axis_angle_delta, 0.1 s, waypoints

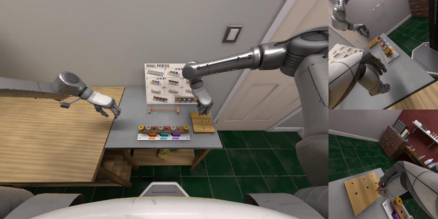R 528 -208 127, 1 0 -100, -84 -55 -1, 3, tips 17 40 134, 26 61 135, 7 57 134, -11 45 63. L 497 293 122, 0 0 -100, -1 100 0, 35, tips 14 -25 134, 26 -77 135, 7 -76 135, -11 -43 71. Base. Head 0 50. Camera 133 1 607, 64 0 -77, 0 -100 0

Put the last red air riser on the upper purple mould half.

right position: -2.8 4.3 0.1; rotation: 0.05 0.07 -1.00 8.5; gripper: 0.1; thumb: 0.0 0.7 -0.2; index: -0.1 -0.5 -0.2; middle: 0.0 -0.4 -0.2; ring: 0.0 0.0 -0.2
left position: 0.0 0.0 0.0; rotation: 0.71 -0.07 -0.70 0.7; gripper: 3.5; thumb: 0.0 0.0 0.0; index: 0.0 0.0 0.0; middle: 0.0 -0.1 0.0; ring: 0.0 0.0 0.0
base: 0.0 0.0 0.0
head: -0.6 -0.1
